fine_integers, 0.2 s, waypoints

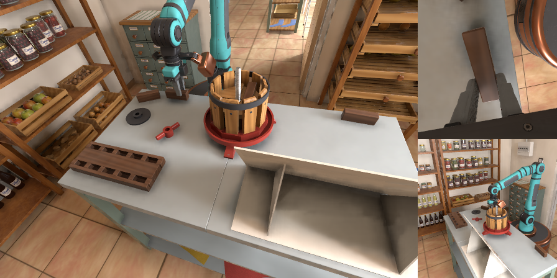R 466 -212 49, 0 0 -100, -91 42 0, 26. Camera 1179 -123 508, -68 0 -74, 11 99 -10
46571,-21191,4863,16898,-26453,-37,2558

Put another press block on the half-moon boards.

48025,-19752,9156,18808,-25123,-50,2289
